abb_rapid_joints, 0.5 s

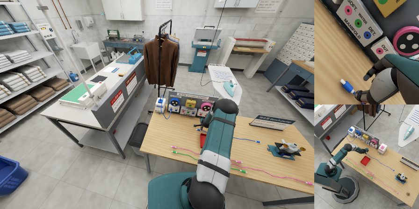R joints 31 61 96 -16 -15, 580 -304 863, -5 -15 -99, 94 -33 0, 17, tips 16 24 124, 16 69 125, 7 43 74. Torso joints 769. Base. Camera 22 167 1726, 72 -5 -69, -7 -100 0
MoveAbsJ [30.9,61.3,96.1,-15.6,-14.7], vmax, fine, tool0;
g_MoveTo 16.9;
Set_thumb [15.7,24.4,124.3];
Set_index [15.5,69.3,125.4];
Set_middle [6.6,43.4,73.5];
Set_torso [768.6];
Set_base [0.0,0.0,0.0];

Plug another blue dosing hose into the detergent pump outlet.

MoveAbsJ [30.6,66.4,92.8,-17.1,-13.8], vmax, fine, tool0;
Set_thumb [15.7,24.3,124.3];
Set_index [15.4,69.9,125.9];
Set_base [-0.1,0.0,0.0];
